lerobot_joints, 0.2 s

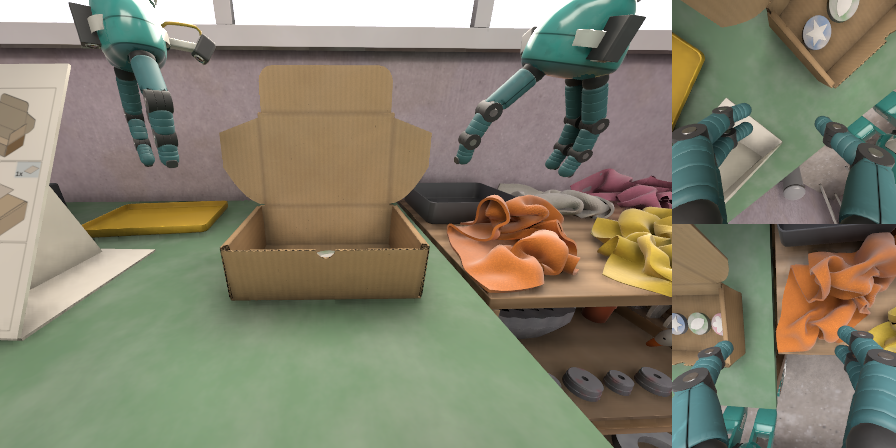R joints 99 74 -75 105 -86 75 -39, 519 -223 1014, 24 11 -97, 7 -99 -10, 114, tips 0 -66 146, 12 65 147, -12 65 147. L joints 119 64 -102 90 -62 79 -95, 505 205 1020, -6 -5 -100, -75 -66 8, 68, tips 0 43 146, 12 -43 146, -12 -43 147. Torso joints 465. Base. Head 0 22. Camera 199 0 1051, 93 0 -37, 0 -100 0
{"right_j1.pos": 98.6, "right_j2.pos": 74.3, "right_j3.pos": -75.3, "right_j4.pos": 105.4, "right_j5.pos": -85.9, "right_j6.pos": 75.1, "right_j7.pos": -39.1, "right_grip.pos": 90, "right_thumb_x.pos": 0.0, "right_thumb_y.pos": -65.6, "right_thumb_z.pos": 146.3, "right_index_x.pos": 11.5, "right_index_y.pos": 65.1, "right_index_z.pos": 147.2, "right_middle_x.pos": -11.5, "right_middle_y.pos": 65.2, "right_middle_z.pos": 147.4, "left_j1.pos": 119.2, "left_j2.pos": 63.6, "left_j3.pos": -102.4, "left_j4.pos": 90.0, "left_j5.pos": -62.0, "left_j6.pos": 78.5, "left_j7.pos": -94.5, "left_grip.pos": 54, "left_thumb_x.pos": 0.0, "left_thumb_y.pos": 42.7, "left_thumb_z.pos": 145.5, "left_index_x.pos": 11.5, "left_index_y.pos": -42.6, "left_index_z.pos": 146.4, "left_middle_x.pos": -11.5, "left_middle_y.pos": -42.5, "left_middle_z.pos": 146.8, "t1.pos": 464.5, "forward.pos": 0.0, "left.pos": 0.0, "turn_left.pos": 0.0, "pan.pos": 0.0, "tilt.pos": 21.8}

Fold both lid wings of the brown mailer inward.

{"right_j1.pos": 99.1, "right_j2.pos": 73.1, "right_j3.pos": -71.7, "right_j4.pos": 97.9, "right_j5.pos": -77.3, "right_j6.pos": 77.7, "right_j7.pos": -58.7, "right_grip.pos": 78, "right_thumb_x.pos": 0.0, "right_thumb_y.pos": -57.6, "right_thumb_z.pos": 145.3, "right_index_x.pos": 11.5, "right_index_y.pos": 55.1, "right_index_z.pos": 146.2, "right_middle_x.pos": -11.5, "right_middle_y.pos": 55.2, "right_middle_z.pos": 146.4, "left_j1.pos": 116.9, "left_j2.pos": 59.7, "left_j3.pos": -98.4, "left_j4.pos": 73.7, "left_j5.pos": -55.1, "left_j6.pos": 86.1, "left_j7.pos": -107.5, "left_grip.pos": 54, "left_thumb_x.pos": 0.0, "left_thumb_y.pos": 42.9, "left_thumb_z.pos": 145.5, "left_index_x.pos": 11.5, "left_index_y.pos": -43.0, "left_index_z.pos": 146.3, "left_middle_x.pos": -11.5, "left_middle_y.pos": -42.7, "left_middle_z.pos": 146.6, "t1.pos": 464.5, "forward.pos": 0.0, "left.pos": 0.2, "turn_left.pos": 0.0, "pan.pos": 0.1, "tilt.pos": 21.8}
